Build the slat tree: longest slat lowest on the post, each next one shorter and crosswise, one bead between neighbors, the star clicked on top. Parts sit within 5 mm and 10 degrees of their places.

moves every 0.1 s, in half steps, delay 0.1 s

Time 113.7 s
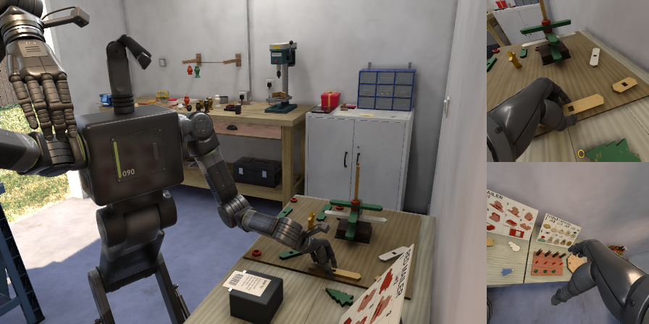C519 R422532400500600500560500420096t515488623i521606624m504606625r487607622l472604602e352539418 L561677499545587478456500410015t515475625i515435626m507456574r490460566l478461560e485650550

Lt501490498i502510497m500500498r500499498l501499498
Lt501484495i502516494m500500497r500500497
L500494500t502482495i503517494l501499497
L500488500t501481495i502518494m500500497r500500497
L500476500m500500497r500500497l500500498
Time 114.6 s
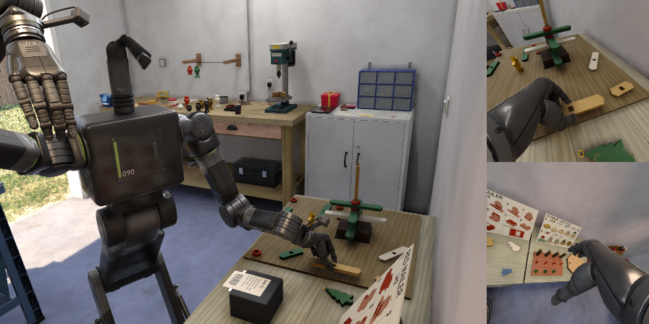C519 R422532400500600500560500420096t515488623i521606624m504606625r487607622l472604602e352539418 L562669499544587477453500412012t515474624i515437625m507456568r490460560l479460554e488649553

L517426540500530500500
L521416546500534500500m500500497r500499498l500499498
L524412551499536502500
L526408556499538502500e538470576
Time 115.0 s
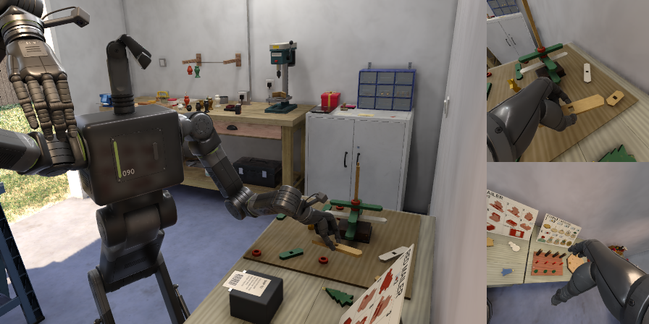C519 R422532400500600500560500420096t515488623i521606624m504606625r487607622l472604602e352539418 L565656506539587469438500422013t515474624i515437625m507456565r490459558l478459553e492647562

L527408561500540500500m500499498r500499499l500499499
L528406563500540500500
L530406564500540500500
L532410565502538501500t502482495r499499499
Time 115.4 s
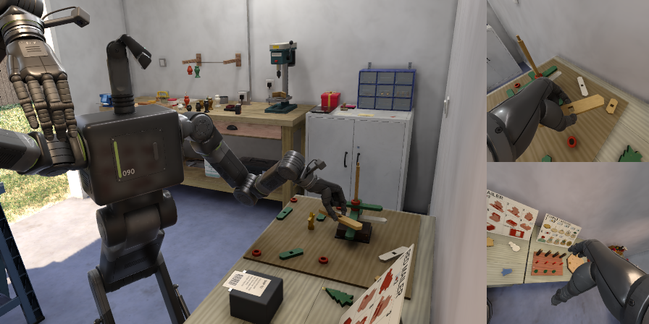C519 R422532400500600500560500420096t515488623i521606624m504606625r487607622l472604602e352539418 L570637518528587460418500442013t515474624i515437625m507455563r490458557l478458551e500640578

L533410566500540500500
L533416566500540500500
L537418567501540498500
L537426567501538498500
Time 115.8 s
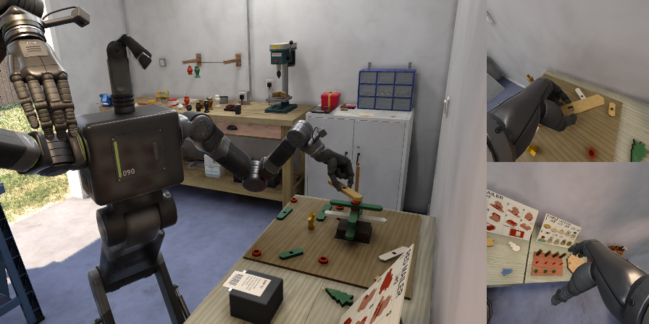C519 R422532400500600500560500420096t515488623i521606624m504606625r487607622l472604602e352539418 L577619532516587454405500468013t515474624i515437625m507455562r490458556l478458551e506631588

L538434565500538500500
L539446561500540500500
L541456558500540500500
L538472552500538500500
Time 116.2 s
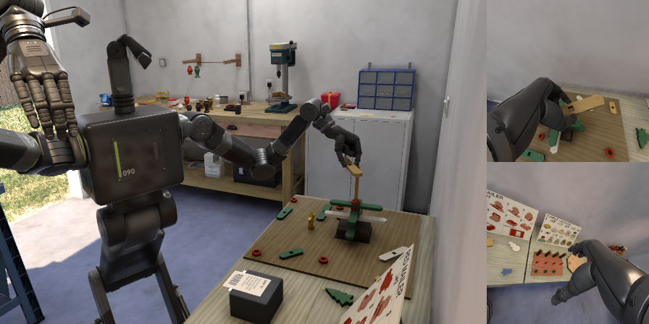C519 R422532400500600500560500420096t515488623i521606624m504606625r487607622l472604602e352539418 L584605545502587451400500496013t515474624i515437625m507455562r489458556l478458551e512621594

L536484547500538500500
L532500540499538497500
L529510532499534497500
L520520522500528500500
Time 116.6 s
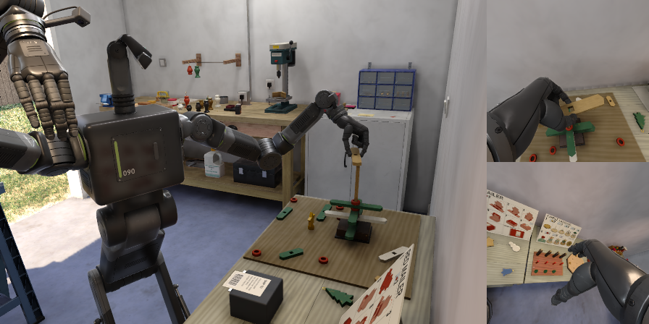C519 R422532400500600500560500420096t515488623i521606624m504606625r487607622l472604602e352539418 L593602557487587452404500527013t515474624i515437625m507455562r489458556l478458551e518611596

L512522513500522500500
L505514504
hold
L496498499
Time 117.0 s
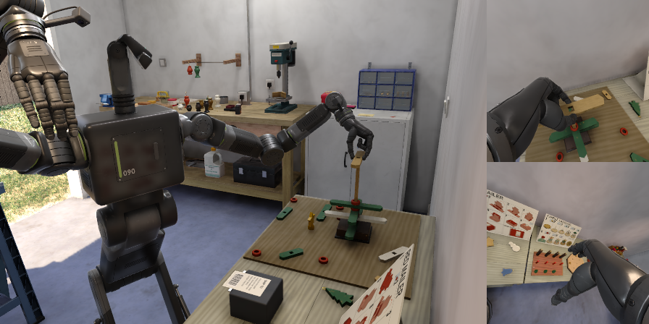C519 R422532400500600500560500420096t515488623i521606624m504606625r487607622l472604602e352539418 L595606559481586454408500539013t515474624i515437625m507455562r489458556l478458551e519609596

hold
L498500499
L501502498
L501506498t503481495r500499500
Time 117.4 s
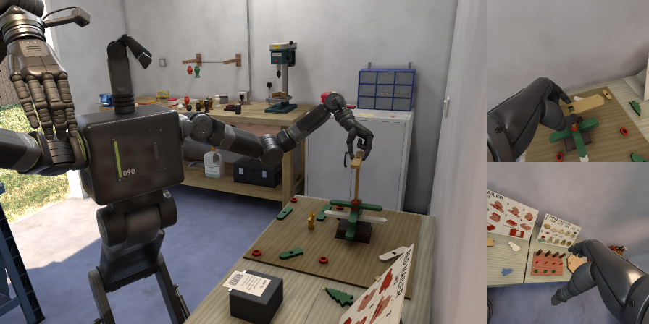C519 R422532400500600500560500420096t515488623i521606624m504606625r487607622l472604602e352539418 L595606559481587454408501538013t515474624i515437625m507455562r489458556l478458551e519609596

L501508498
L498508499
L498508499
L498506499
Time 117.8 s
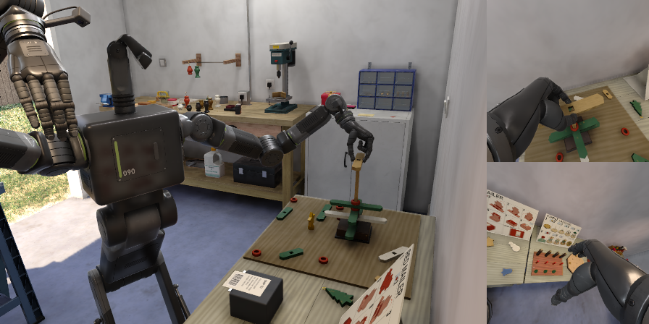C519 R422532400500600500560500420096t515488623i521606624m504606625r487607622l472604602e352539418 L595608559481586454408500538013t516474624i515437625m507455562r490457556l478458551e518610596

L498508499
L498508499
L499508497
L499506497
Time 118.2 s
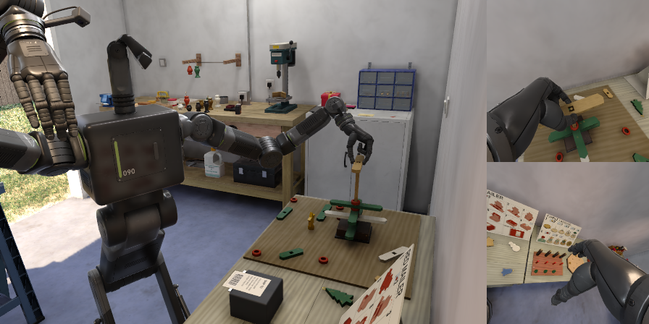C519 R422532400500600500560500420096t515488623i521606624m504606625r487607622l472604602e352539418 L595610559481587454408500538013t516474624i515437625m507455562r490457556l478458551e518611596

L498506499
L498506499
L498506499
hold
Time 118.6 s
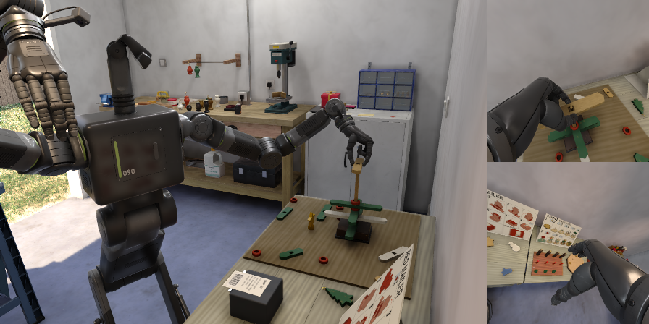C519 R422532400500600500560500420096t515488623i521606624m504606625r487607622l472604602e352539418 L595612559481587454408500538013t516474624i515437625m507455562r490457556l478458551e517612596

hold
hold
hold
hold
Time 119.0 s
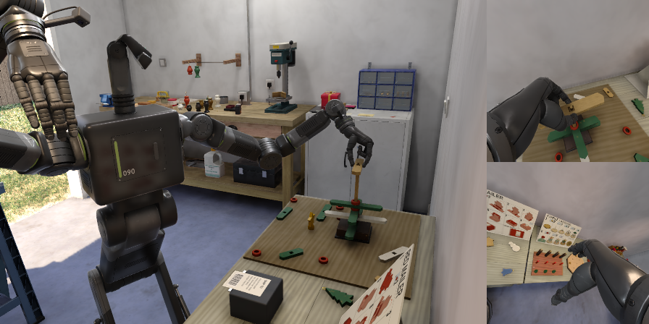C519 R422532400500600500560500420096t515488623i521606624m504606625r487607622l472604602e352539418 L595613559481587454408500538013t516474624i515437625m507455562r490457556l478458551e517612596

L497496497t500481495
hold
hold
hold
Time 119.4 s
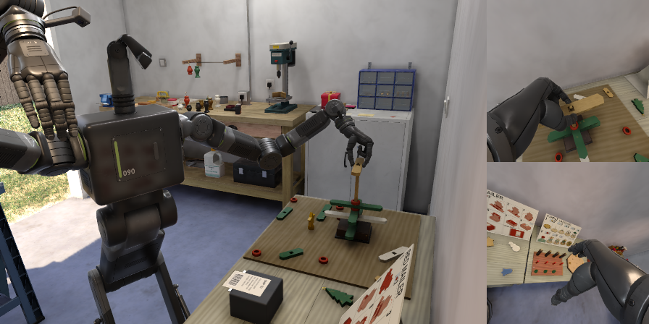C519 R422532400500600500560500420096t515488623i521606624m504606625r487607622l472604602e352539418 L595612559481587454408500538013t515474624i515437625m507455562r490457556l478458551e517612596

L496514499
L496534499
L498558499
L498576499
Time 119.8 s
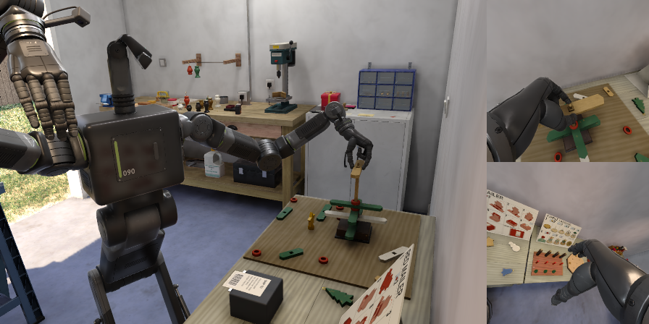C519 R422532400500600500560500420096t515488623i521606624m504606625r487607622l472604602e352539418 L595617559481587454408501538013t515474624i515437625m507455562r490457556l478458551e515616595

L498592499
L498594499
L498582499
L498564499502500501500
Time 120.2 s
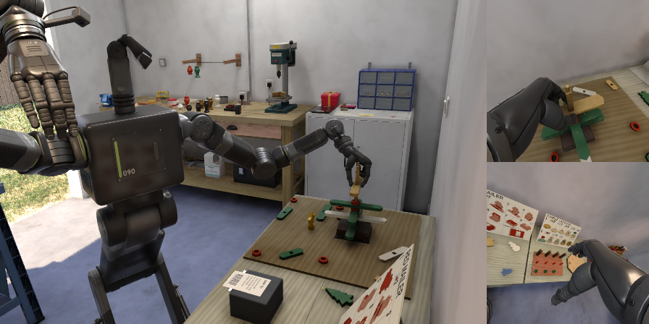C519 R422532400500600500560500420096t515488623i521606624m504606625r487607622l472604602e352539418 L595634559481586453408500538013t515474624i515437625m507455562r490457556l478458551e511622593

L499538497
L499522497
L498506499
L498500499
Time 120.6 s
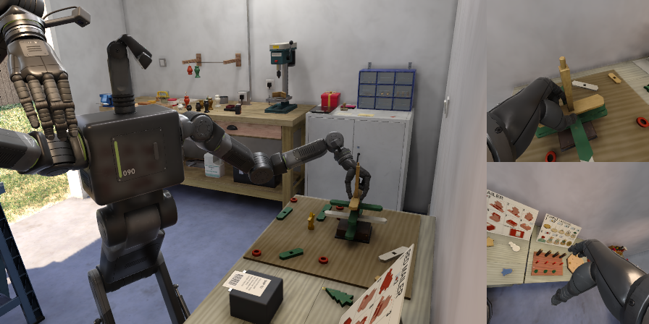C519 R422532400500600500560500420096t515488623i521606624m504606625r487607622l472604602e352539418 L595644559481587454408500538013t515473624i515436625m507455562r490457556l478458551e509626592

hold
hold
Lt501491498i501509498
L498498499t499500500i500500501
Lt500501500i500499500
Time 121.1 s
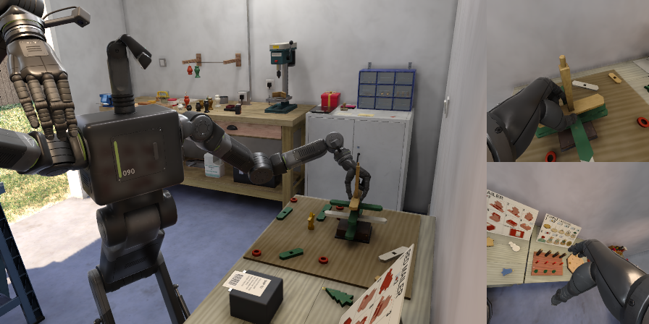C519 R422532400500600500560500420096t515488623i521606624m504606625r487607622l472604602e352539418 L595644559481587454408500538013t515474624i515436626m507455562r490457556l478458551e509626592

L498496499t500502500i500499500
L498494499t500502500i500498499
L499490502t500503500i500498500
L504482508t500507500i500490500m500501504r500502503l501502502
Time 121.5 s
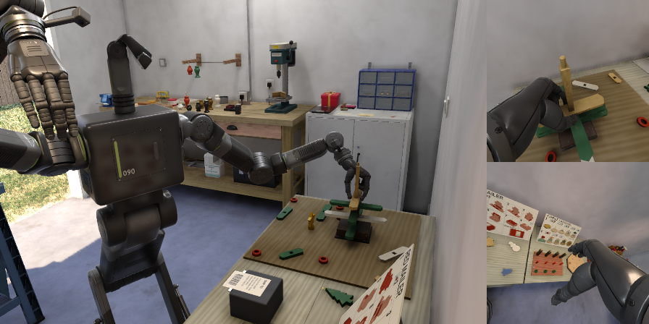C519 R422532400500600500560500420096t515488623i521606624m504606625r487607622l472604602e352539418 L595644559481587454408500538017t515476625i515433626m507455562r490457556l478458551e509625592

L505474515t500508500i500489500m500502507r500501503l500501503
L507472526m500502508r500502506l501502505
L505476538t500503500m499501507r500500504l500501503
L494482551m499499505l500500502
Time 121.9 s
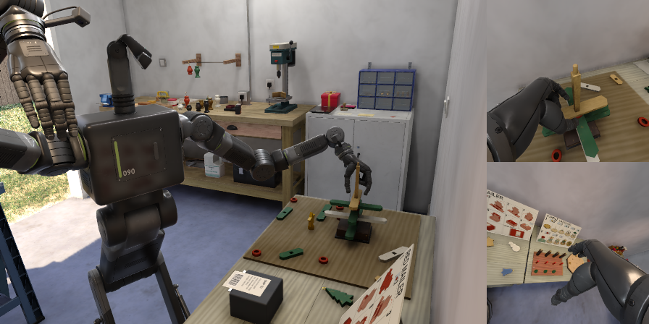C519 R422532400500600500560500420096t515488623i521606624m504606625r487607622l472604602e352539418 L597639563481587454408500538029t515484625i515423626m507457569r490459561l478460555e511623593

L480490561r500500502l500500502
L465498572500498500500m500499502r500500502
L454506579r500500502
L444516582r500500502l501500502
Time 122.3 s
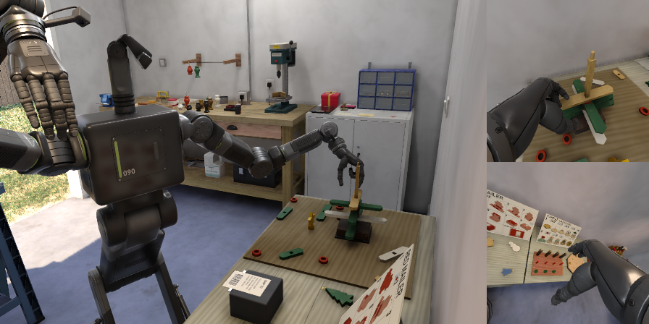C519 R422532400500600500560500420096t515488623i521606624m504606625r487607622l472604602e352539418 L592638577481587454407500537030t515484625i515422626m506456574r490459563l478460557e508622598

L437526584500498500500
L435534583
L434540582500498500500r500501501l500501501
L434544580501498503500
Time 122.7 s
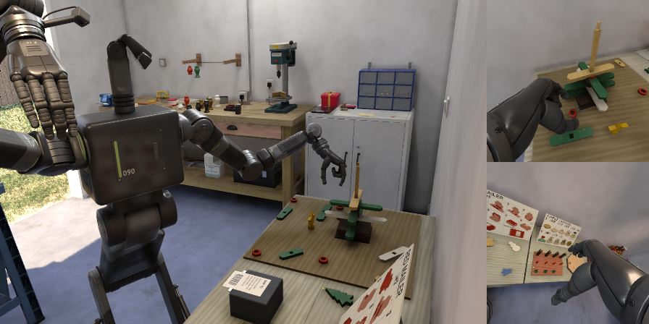C519 R422532401500600500560500420096t515488623i521606624m504606625r487607622l472604602e352539418 L579644595482587453407501536030t515484625i515422626m506456574r490459565l479460559e498626604

L435548578501496503500
L434552576
L432554575500498500500
L434552570500496500500
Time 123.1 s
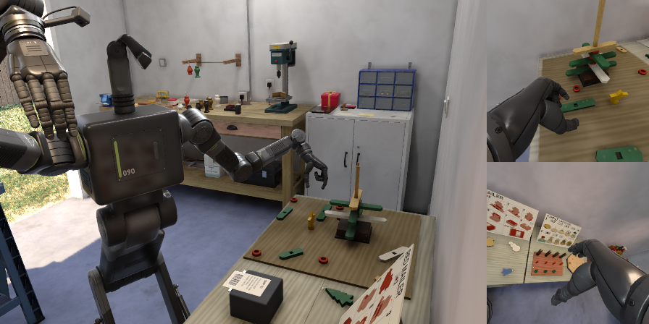C519 R422532401500600500560500420096t515488623i521606624m504606625r487607622l472604602e352539418 L566655611483586453406500534030t515484625i515422626m506456574r490460566l478461560e488630608

L437552566
L442550560502496501500
L448544553
L459538542
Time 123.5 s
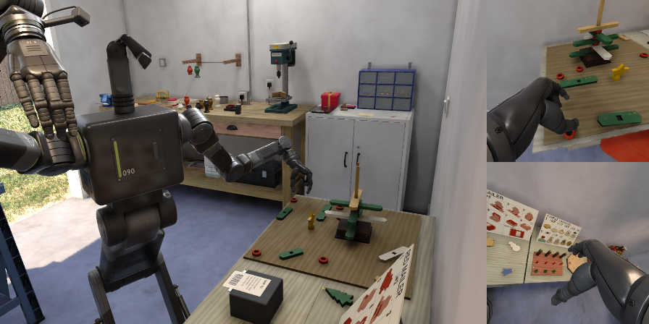C519 R422532401500600500560500420096t515488623i521606624m504606625r487607622l472604602e352539418 L553666625484586452405500531030t515484625i515422626m506456574r490460566l478461560e479631612

L469528531
L482514515
L492504505502498501500
hold
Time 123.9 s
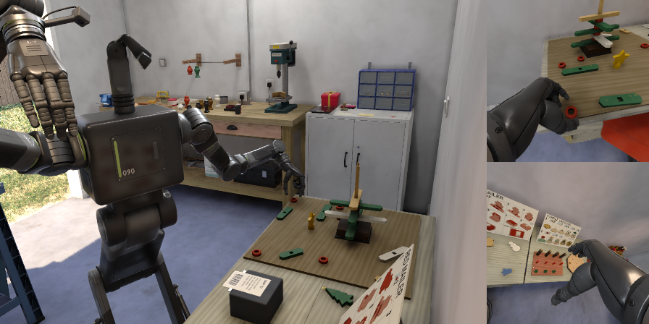C519 R422532401500600500560500420096t515488623i521606624m504606625r487607622l472604602e352539418 L548671631484586452405500531030t515484625i515422626m506456574r490460566l478461560e476630614

hold
L501496496
hold
L501504496t500495500i500505500
L501516496
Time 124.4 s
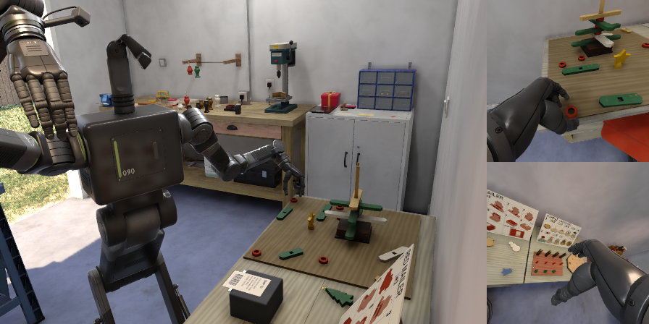C519 R422532401500600500560500420096t515488623i521606624m504606625r487607622l472604602e352539418 L548671631485587453405500530030t515484625i515422626m506456574r490460566l478461560e476631614

L501524496t500495500i500506500
L501522496t500495500i500506500
L499516497t500495500i500506500
L499508497t500495500i500506500
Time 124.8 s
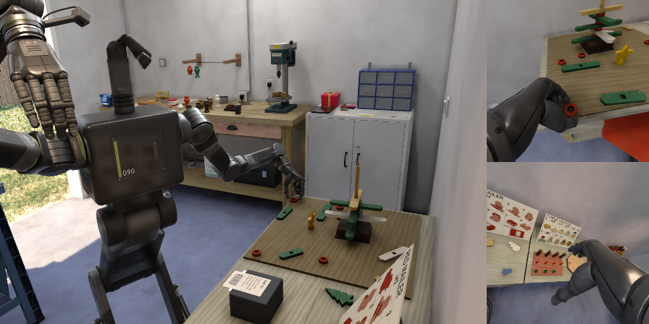C519 R422532401500600500560500420096t515488623i521606624m504606625r487607622l472604602e352539418 L548675631484587452405500530022t515479625i515428626m506456574r490460566l478461560e476631613

L499504497t500495500i500506500
Lt500498500i500504500
Lt500495499i500506499l501500499
Lt500490497i501510497m500500497r500500497l501499498
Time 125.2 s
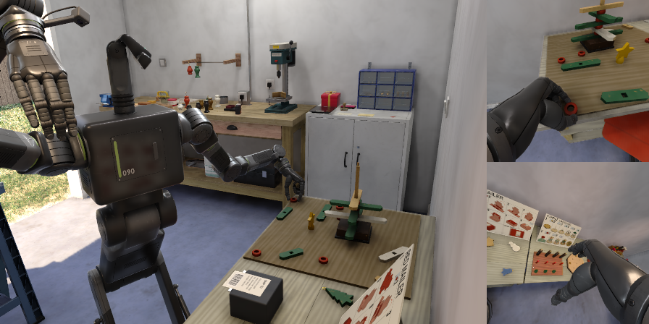C519 R422532401500600500560500420096t515488623i521606624m504606625r487607622l472604602e352539418 L548677631485587453405500530016t515475625i515433626m506456574r490460566l478461560e476631613

L501496498t501486496i502514495l501499497
L501492498i502513496m500500497r500500497
L501482498t501485496i502514496m500500497r500500497l501500498
L499472497m500500497r500500497l501500498
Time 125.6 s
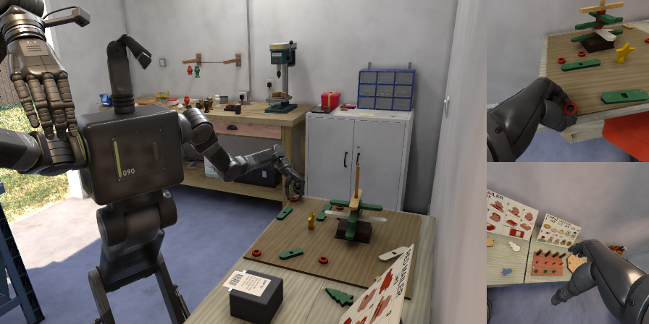C519 R422532401500600500560500420096t515488623i521606624m504606625r487607622l472604602e352539418 L548676631484587452405499530014t515474624i516434625m506456571r490460563l479460557e477631613

L502462488501498498500t500486497m500500497l500500498
L508454471501492498500m500500497r500500497l500500498
L518448451503486499500
L525444437502482501500m500500497r500499497l500499498
